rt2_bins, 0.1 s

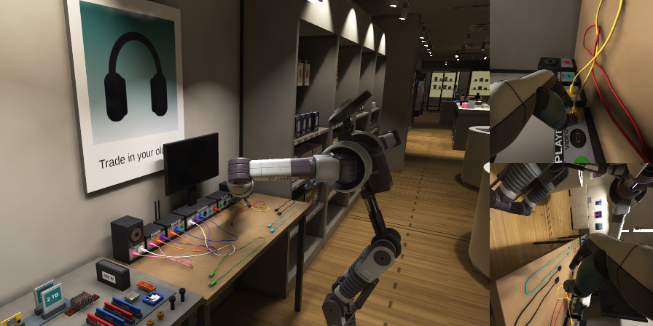R 415 -342 139, 61 44 -66, -50 86 11, 16, tips 21 33 153, 23 84 155, 9 54 92. L 828 -49 62, 80 -6 -59, -4 99 -15, 3, tips 19 -39 154, 25 -69 155, 9 -56 79. Base. Camera -318 1760 835, 49 -84 -24, -86 -50 1

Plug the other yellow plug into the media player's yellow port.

0 128 128 128 128 128 128 220 128 128 128 128 128 128 128 128 128 128 128 128 128 128 128 255 128 128 128 128 128 128 128 128 128 128 128 128
